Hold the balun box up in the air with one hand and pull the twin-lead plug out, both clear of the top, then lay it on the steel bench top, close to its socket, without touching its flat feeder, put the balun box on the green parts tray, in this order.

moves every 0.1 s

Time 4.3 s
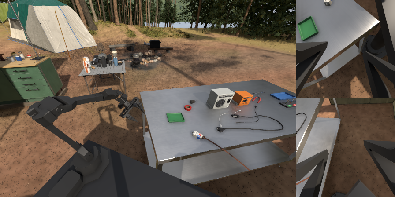C535 R693616282564568536550498414066 L487632388566574486448532421066

R501495501501500499500 L502495501501500499500
R496495505500497499500 L510497501
R489496512500492499500 L523501501499499500500
R480496521499485499500 L540506500498499501500
R473496529499480499500 L554509500497498501500
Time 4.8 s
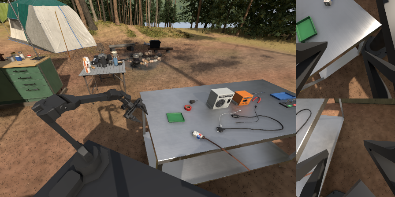C535 R689615286561568541559496419066 L494635387565575485449528419066

R467498533498477499500 L562511500496498501500
R464498535498476500500 L566511501496498501500
R462498536498475500500 L567511501496498502500
R462498537498475500500 L567510501496498502500
R462497539498475499500 L568510501496499502500
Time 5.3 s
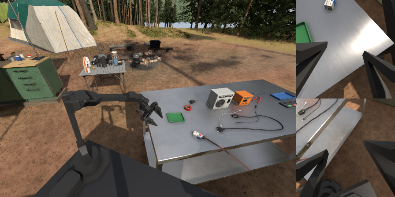C535 R674617300543571556583494444066 L519642387562576480450518415066

R462495540498475499500 L568510501496499501500
R462493541498475499500 L569510501496498501500
R462492541499476499500 L570510501495498501500
R461493542499475499500 L571511499495498501500
R460493543499475500500 L570511496495499501500
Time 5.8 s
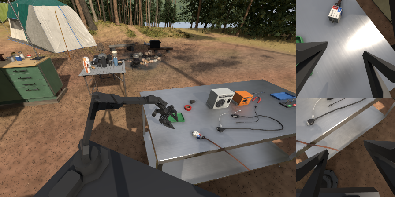C535 R658617316521574564597492477066 L546650387559577476453508412066

R459493545500475500500 L567510495496499501500
R458493547500476500500 L563508496496500501500
R457493548500476500500 L556505498496500501500
R456493548500476500500 L547503500497500500500
R455493547500475500500 L533499501
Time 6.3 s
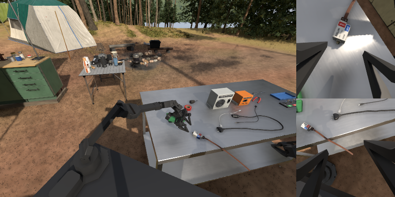C535 R641618333498577564599492512066 L569657386556577471455500411066

R454493548500476501500 L520495500500500498500
R453493548500476501500
R452493548499476501500
R451493547499475501500
R450493547499476502500
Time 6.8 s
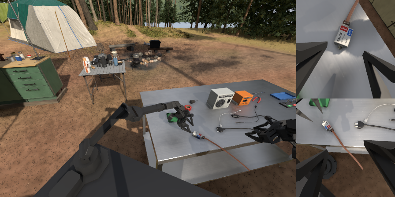C535 R622619351476579556588494546066 L571658386556577471455499411066

R451494547499476502500
R451494548499476502500
R452494548499475501500
R451494547499476501500
R452493546499476502500
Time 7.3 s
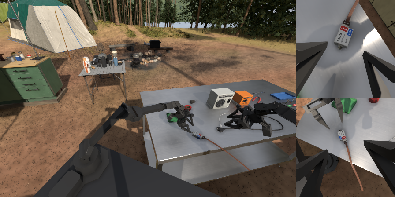C535 R603620370459581542568497574066 L571658386556577471455499411066

R453493544499477502500
R458492539499479502500
R465491532500483501500
R474490523501488501500
hold
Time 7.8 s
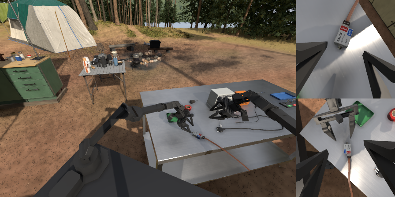C535 R588620383449582527548500588066 L571658386556577471455499411066

R493489506502496501500
hold
R498490502502499501500
hold
R499490501 L503489500501500498494
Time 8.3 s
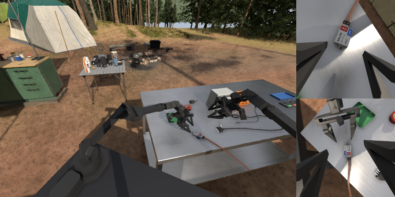C535 R587620384449582526546501589066 L571658386556577471455499411064

L508493499501498498500
L517498497500495497500
L525504494500493496500
L529508492500493496500
L527508491501495496500
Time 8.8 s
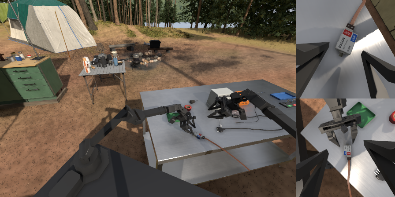C535 R587620384449582526546501589066 L577662385559577474462498408060

L524507493501497497500
L519504495
L515502497
L511498498
hold
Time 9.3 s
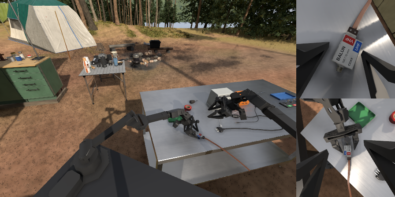C535 R587620384449582526546501589066 L583668383560576476464499407060

hold
hold
L504488499500500498460
L503489499500500498460
L503489499501500498460
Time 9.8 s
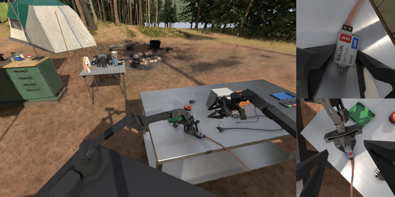C535 R587620384449582526546501589066 L583668383560576475464498407035

L503489500501500498465
hold
L503489500
hold
hold
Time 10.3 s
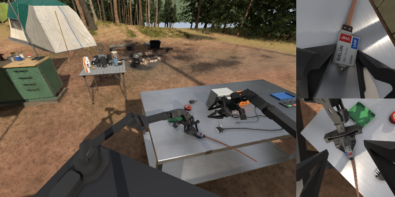C535 R587620384449582526546501589066 L583668383560576475464498407035

hold
L503481500501501497500
L504467500
R495496503502499501500 L500452502502500496500
R488506506502498501500 L494441505502499495500
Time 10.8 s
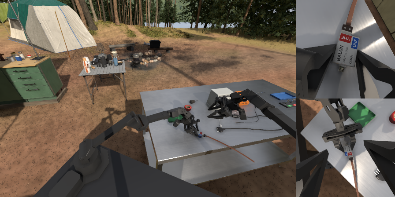C535 R587621384449582525546501589066 L583666382559577475464497407035

R482517509502496501500 L482436511502497494500
R476522511503495501500 L469432519503496493500
R474524511503494501500 L459439525502494494500
R475524512503495502500 L454450528502493495500
R477521512503495502500 L457458525501493496500
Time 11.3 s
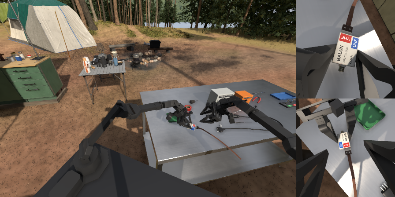C535 R579634388447582521539501592066 L568653389561577479468499405035

R480518512 L465462519501494495500
R485510510503497501500 L476466511
hold
L496472502502499496500
R497490504
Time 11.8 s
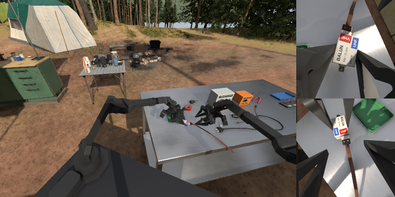C535 R575641390446582520536501593066 L560650393561576481472498404035

hold
R498489504503500501474
R495494505
R491502507502500502500
R487508508
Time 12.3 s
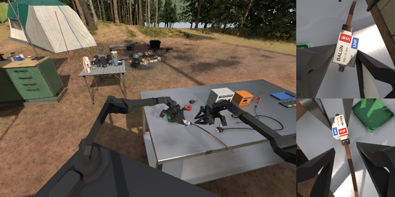C535 R574643390446582519536502593040 L560650393561577481473498404035

R484510508
R484507507
R486503507
R489498506
hold
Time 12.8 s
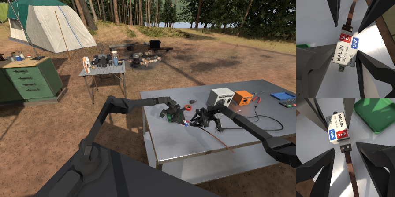C535 R570650392446582519536502593040 L560650393561577481473498404035

hold
hold
R498489504503500501460
hold
hold
hold
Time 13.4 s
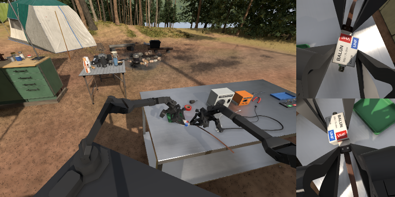C535 R569650392446582519536502593019 L560650393561577481472498404035

hold
L502474500
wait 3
R501489503 L501474503502499495500
R506489502503501501500 L499475507
R513489502503502501500 L497475511502498496500
R522488501 L495475515502497496500
R532486501503503500500 L493474520502496496500
R542485502503504499500 L491475527503495496500
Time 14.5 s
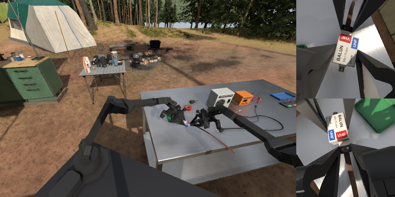C535 R570650390444581519535502594019 L560650391561577480471498404035

R550485504503506499500 L488475534503493496500
R559485507 L485475541
R566484510503508498500 L482476547
R573485514 L481476550504491497500
R575485516504510497500 L480476553504490497500
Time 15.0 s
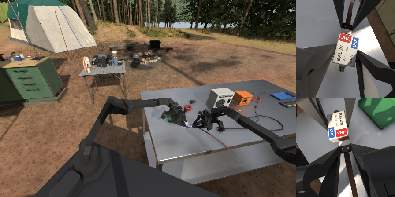C535 R575650387444581518534503594019 L561650390561577479470498405035

R573485518
hold
hold
hold
hold
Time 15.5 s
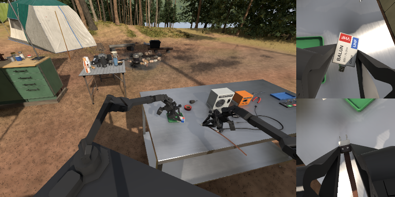C535 R590652391448583522542502591019 L556650401562577485478498402035

R497478500504500501500
R500478501
R496484503
R490494507
R481505510503500501500
R474519512502500502500
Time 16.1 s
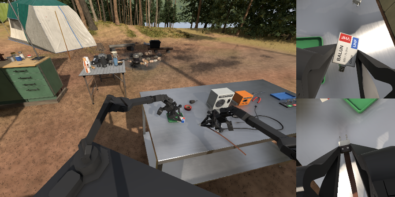C535 R588654392448582523542502591019 L556650401562577485478498402035

R472526513501500502500
R477525512
R485521510502500501500
R491517508502500501500
R495512506502500501500
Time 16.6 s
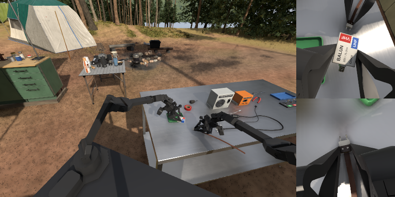C535 R581668394447583520541504591019 L556650401562577485478498402035

R496508505
R496503505502500501500
hold
R497498502
hold
R497498502501500500523
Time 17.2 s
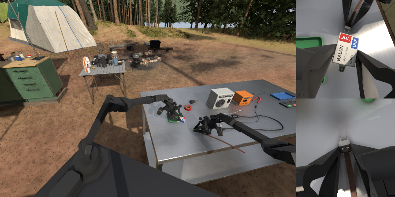C535 R581670395447582521542504591019 L556650401562577485478498402035

R497496502
R497494502
R498490503 L502475500
R498488503
R499481503 L501477509502499496500
R500471502 L499480523502498496500
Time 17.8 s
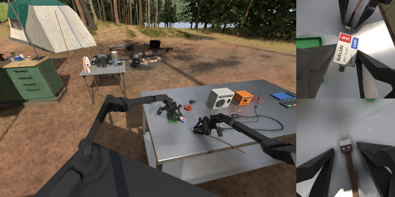C535 R581670394447583520542505591042 L556650402562577485478498402035

R504457501 L497485541501497496500
R509440501 L495495557500496497500
R514426501 L493507562499495498500
R519421500 L494512558499495498500
R521427499 L497517544
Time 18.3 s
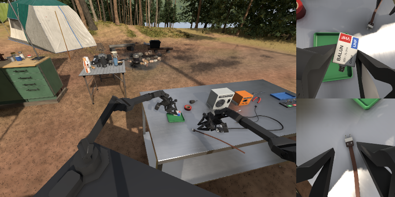C535 R585657392448583518542507591042 L553654422563576488484497401035

R520434498 L500522528500498498500
R515446499 L502523515
R508457500 L503521507
L504516504
L503513503
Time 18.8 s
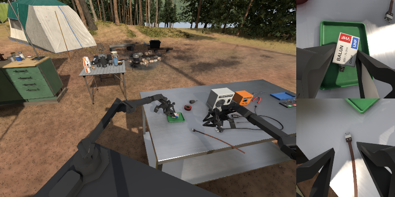C535 R590648390448583518542507591042 L552666427564576488484497401035

L503508502500499498500
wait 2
L501497501
hold
L501488502501500499500
L503475502502500498500
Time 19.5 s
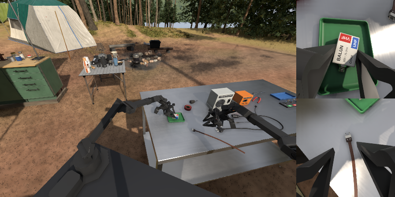C535 R590648390448583518542507591042 L553668428564576488485497401035

L505461502502499497500
L510447500503498495500
L520444496504494495500
L533449490505489495500
L540463484504487495500
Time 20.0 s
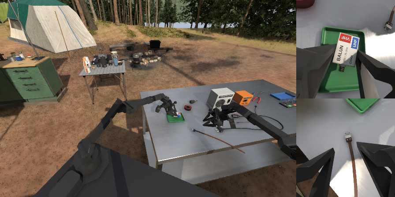C535 R590648390448583518542507591042 L557662426564577493495495400035

L541478481504488495500
L531491486504491496500
L518504494
L508512502502497498500
L502514504
